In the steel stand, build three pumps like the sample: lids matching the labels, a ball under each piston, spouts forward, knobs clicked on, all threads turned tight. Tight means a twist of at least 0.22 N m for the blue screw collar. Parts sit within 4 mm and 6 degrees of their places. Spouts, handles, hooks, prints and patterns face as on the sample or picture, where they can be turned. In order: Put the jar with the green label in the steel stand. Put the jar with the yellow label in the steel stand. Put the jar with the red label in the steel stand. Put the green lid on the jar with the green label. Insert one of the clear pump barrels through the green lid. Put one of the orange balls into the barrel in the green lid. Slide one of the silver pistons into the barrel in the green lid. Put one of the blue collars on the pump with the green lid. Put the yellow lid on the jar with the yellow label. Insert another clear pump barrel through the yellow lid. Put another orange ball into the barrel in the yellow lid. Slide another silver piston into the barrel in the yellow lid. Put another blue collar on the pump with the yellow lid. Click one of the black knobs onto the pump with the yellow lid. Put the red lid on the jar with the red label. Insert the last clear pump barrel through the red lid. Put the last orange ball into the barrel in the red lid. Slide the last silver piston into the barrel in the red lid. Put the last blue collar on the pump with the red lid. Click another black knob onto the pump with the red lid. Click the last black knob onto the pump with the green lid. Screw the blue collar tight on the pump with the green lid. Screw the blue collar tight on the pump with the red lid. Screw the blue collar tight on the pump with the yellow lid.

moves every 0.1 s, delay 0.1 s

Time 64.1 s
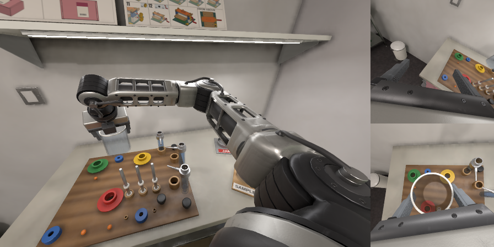C529 R438571349475585546588501548086e521532341 L383558252451554568581500559110e403534143 E452529

R551500525
R550500526
R550501526e552502494
R550501525
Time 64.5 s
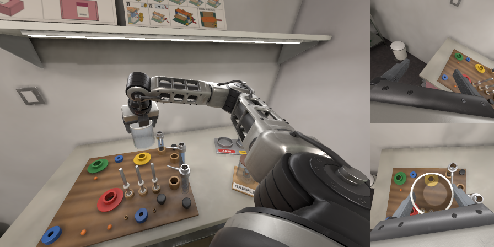C529 R460571360475585546588500548086e544535343 L383558252451554568581500559110e403534143 E452529

R551499525
R551499525
R551500525
R550500525
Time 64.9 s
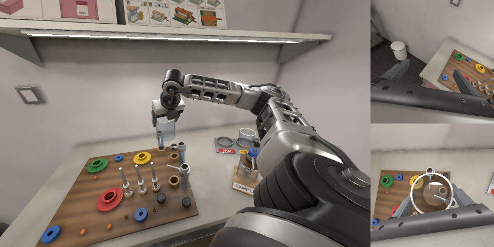C529 R482570371475585546588501548086e566537338 L383557252450554568581500559110e403533143 E452529

R550500525
R550500525
R551500525
R550500526
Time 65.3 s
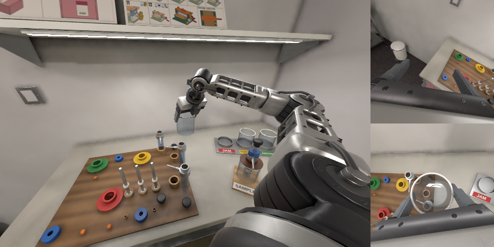C529 R504570382475585546588500548086e582541329 L383557252450554568581500559110e403533143 E452529

R550500525
R550501525
R551503525
R550507525
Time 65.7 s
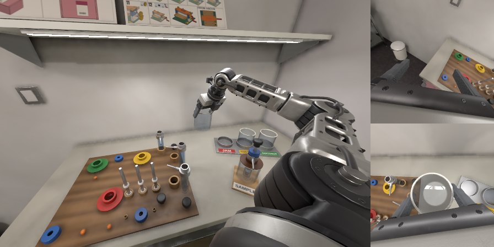C529 R526570393475585546588501548086e591542320 L383557252450554568581500559110e403533143 E452529

R549510525
R548516524
R546522523e504504495 Le499500500
R541530521e501505498
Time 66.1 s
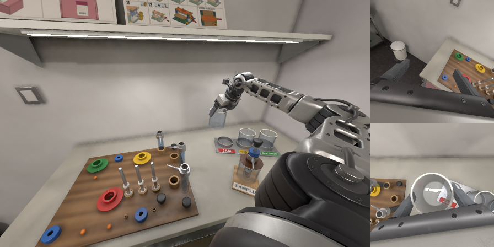C529 R548575404475585545588501548086e595543316 L383557252450554568581500559110e403533143 E452529

R535537518
R527545513
R517547508
R508540504
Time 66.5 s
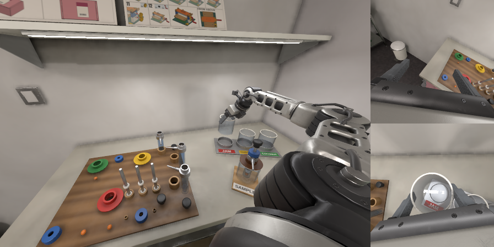C529 R563592411475585546588500548086e595545316 L383558252450554568581500559110e403534143 E452529

R503529501
R501515500
hold
hold
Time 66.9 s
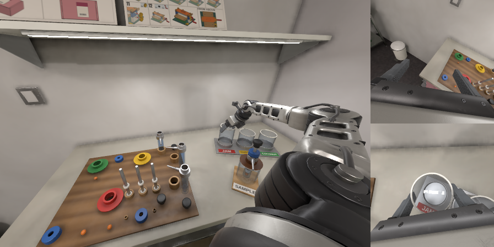C529 R566605412475585546588500547086e594545318 L383558252450554568581500559110e403534143 E452529

hold
hold
R499503499
R498506499
R498508499
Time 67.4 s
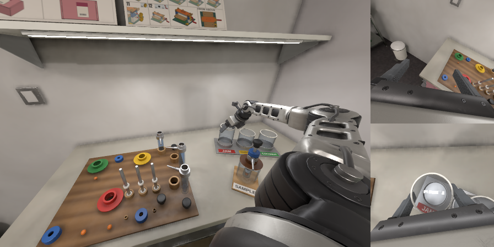C529 R566605413475585546588500547086e594545318 L383558252450554568581500559110e403534143 E452529

R499508499
R500510499
R500512500
R500512500
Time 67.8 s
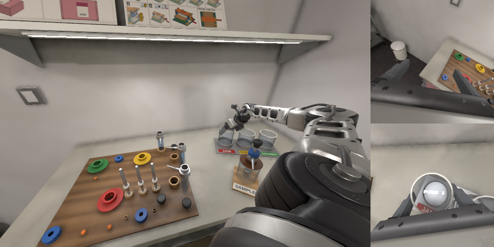C529 R565610412475585546588500547086e593545318 L383558252450554568581500559110e403534143 E452529

R500509500
hold
R500501500
hold
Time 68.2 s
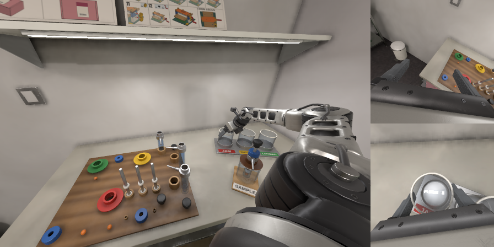C529 R565614412475585546588500547086e592545319 L383558252450554568581500559110e403534143 E452529

hold
R500500500500500500517
hold
hold
hold
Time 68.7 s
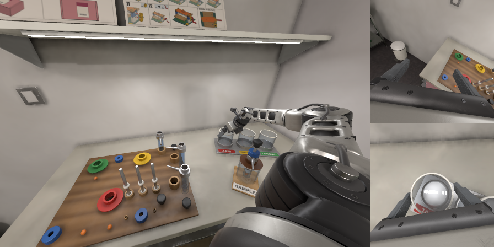C529 R565614412475585546588500547103e592545320 L383558252450554568581500559110e403534143 E452529

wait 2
R500489500
R499476500
R495467497500499501500e507503491
R489464494500498501464 Le501496500
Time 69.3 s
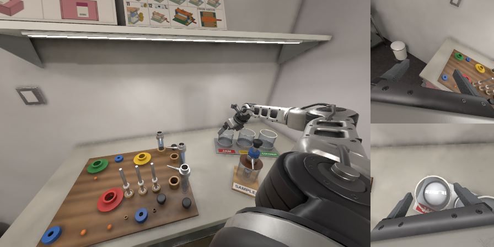C529 R565607412475585546588500548103e593544318 L383558252450554568581500559110e403534143 E452529

R475469488501497501500
R462477480501496501500
R454485476501496501500
R452491476501496501500
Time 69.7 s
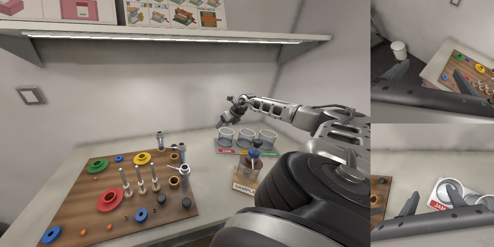C529 R552595405471584546586501552067e596545314 L383557252450554568581500559110e403533143 E452529

R451495476501495502500e499503500
R450497476501495502500
R450497477501496502500
R450499477501496502500
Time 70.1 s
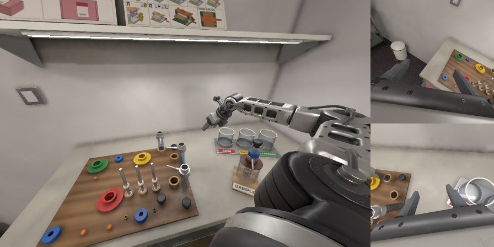C529 R531592395467583545582501557067e596545315 L383557252450554568581500559110e403533143 E452529

R450501478501495502500
R449501478501495502500
R449501479501496501500
R448500481501496501500
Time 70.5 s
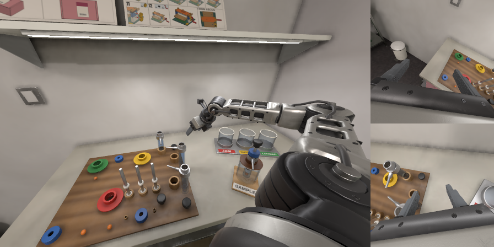C529 R509593385462581545578502563067e591543320 L383557252450554568581500559110e403533143 E452529

R448500482501496502500
R448501482501496502500
R448501484501496502500
R448501485502496502500e463496522 Le500501500
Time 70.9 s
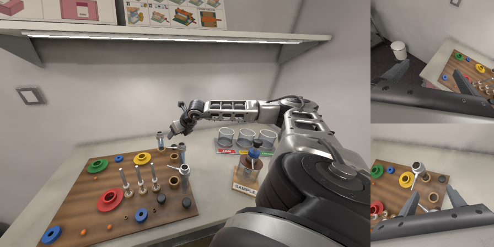C529 R486593378457579544574503567067e580542330 L383557252450554568581500559110e403533143 E452529

R448501486502496501500
R447499488502495501500
R446500488501495502500
R446501489501496502500
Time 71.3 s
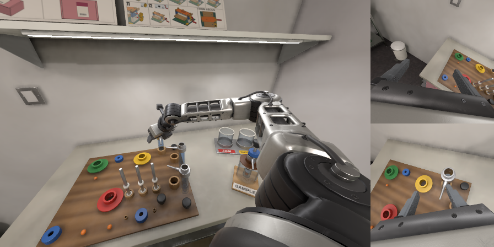C529 R463593372453577543569502572067e562541340 L383557252450554568581500559110e403533143 E452529

R446501491502496502500
R446500492502496502500e452499506
R447501492502496502500e452498502
R447502493502496502500
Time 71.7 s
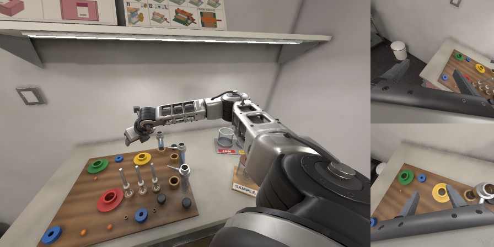C529 R439594368449575541565503576067e541542344 L383558252450554568581500559110e403534143 E452529

R446504494502496502500
R446506495502496502500
R447509496502496502500
R448514496502496502500
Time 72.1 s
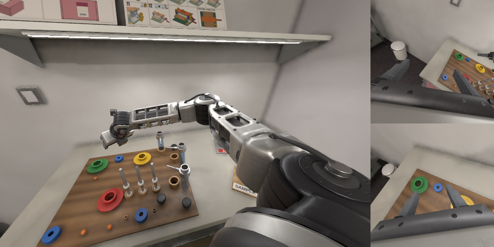C529 R415596365444573540560502580067e520543342 L383557252450554568581500559110e403533143 E452529

R450520497503496502500
R454526498503496502500
R463533498502496502500
R473537499502497502500
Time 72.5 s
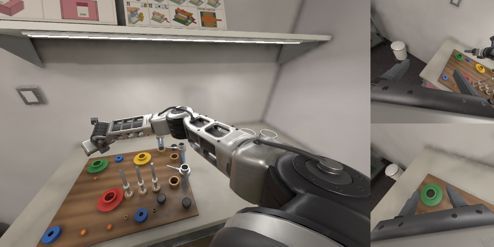C529 R394605364440570539555501583067e499550333 L383558252450554568581500559110e403533143 E452529

R485534500502498501500
R494526501502498501500
R499514502
hold
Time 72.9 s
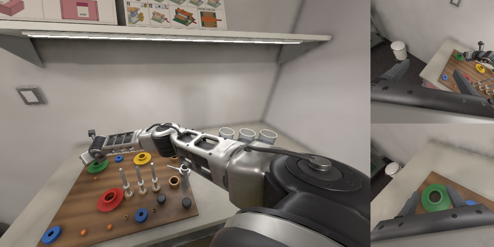C529 R388618363438568538552500585067e489559324 L383558252450554568581500559110e403533143 E452529

hold
hold
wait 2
R500500501
hold
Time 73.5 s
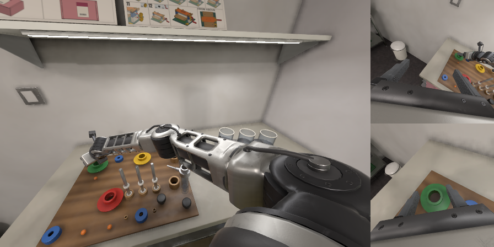C529 R388618364438568539552500585067e489560324 L383558252450554568581500559110e403533143 E452529

hold
hold
R501509500
R501516500
R500518500
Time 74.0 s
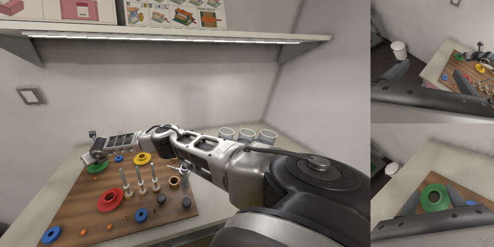C529 R388620364438568539552500585067e489561323 L383557252450554568581500559110e403533143 E452529

R500514499
R501508499
R500503500
hold
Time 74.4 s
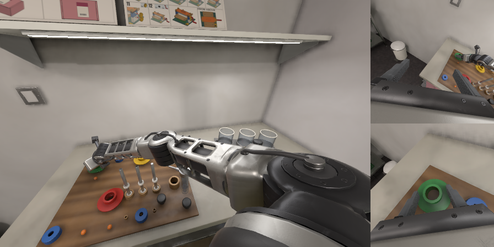C529 R389626364438568539552500585067e488564320 L383558252450554568581500559110e403533143 E452529

R500500500500500500460
R500499500500500500460
R500499500500500500460
R500499500500500500490
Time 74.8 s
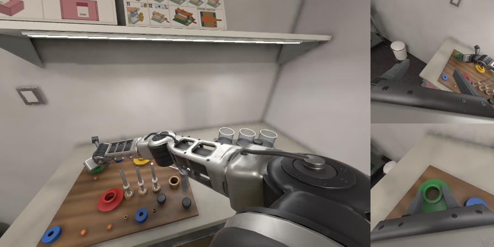C529 R389626364438568539552500585046e487564320 L383558252450554568581500559110e403533143 E452529

R500500500500500500490
R500500501500500500490
hold
hold
hold
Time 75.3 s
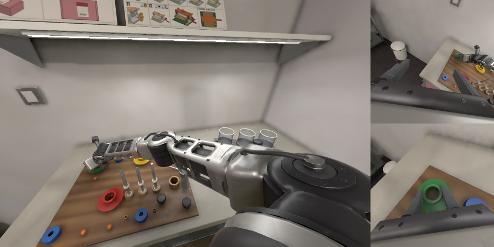C529 R389626364438568538552500585046e487564320 L383558252450554568581500559110e403533143 E452529

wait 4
R499500499
hold
hold
hold
R501485501500501500500
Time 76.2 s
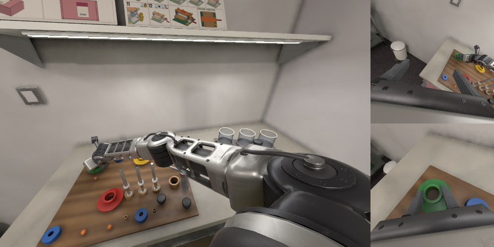C529 R388626363438568538552500585046e487565320 L383558252450554568581500559110e403533143 E452529

R502469501500503500500
R506456502500505500500e513470521
R511450502500507500500
R520448505500508500500
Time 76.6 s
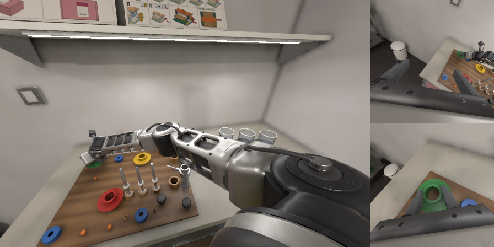C529 R389614364439568541556500583046e490557326 L383557252450554568581500559110e403533143 E452529

R528452506500508500500
R536458508499508500500
R542465509499508500500
R548473510500508499500
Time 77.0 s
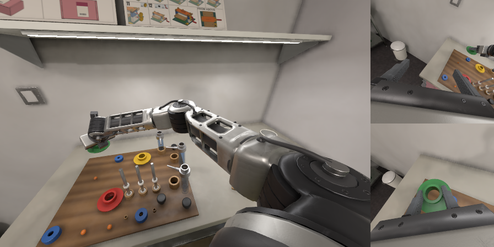C529 R401594366444568548565500576046e502544335 L383557252450554568581500559110e403533143 E452529

R553480510500508499500
R555486511500508500500e547488512
R556491511500508500500 Le500499500
R557496511499508499500
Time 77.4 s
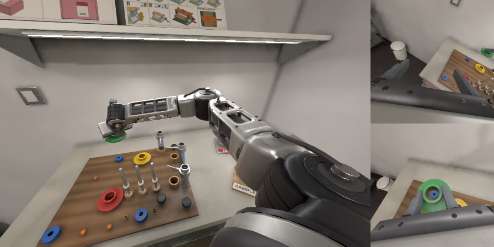C528 R423583370450568555574500567046e522538342 L383557252450554568581500559110e403533143 E452529

R557498512499508500500
R557501512500508500500
R557501511500508499500
R557501511500509499500
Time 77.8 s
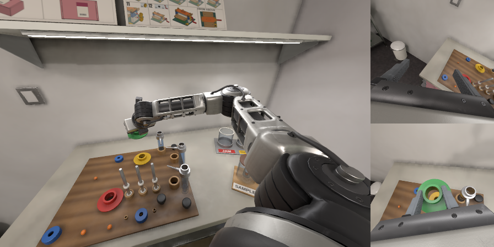C529 R448583375457568560581500558046e543537343 L383558252451554568581500559110e403533143 E452529

R556501511500509500500
R556501511500508500500
R557501511500508500500
R557501510500508499500
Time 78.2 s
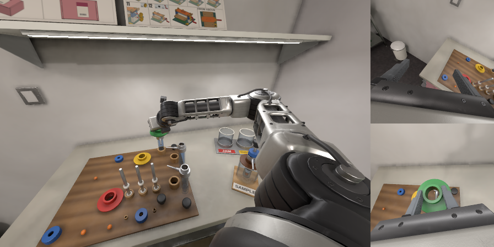C529 R472583380465568565588500547046e563540339 L383558252451554568581500559110e403533143 E452529

R556501510500508499500
R556500510500508500500
R556500510500508500500
R556501510500508500500
